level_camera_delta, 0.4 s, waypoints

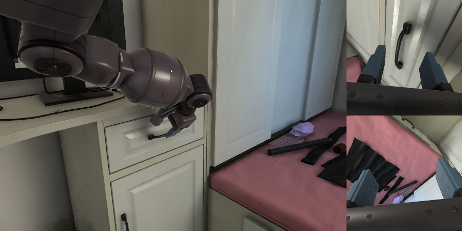R 422 -3 486, 0 100 0, -100 0 8, 94. L -27 250 720, -48 70 54, -44 -72 54, 56. Camera 369, -1 30 96, 100 3 0

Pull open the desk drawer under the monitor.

R501500500 L505544547500500500463
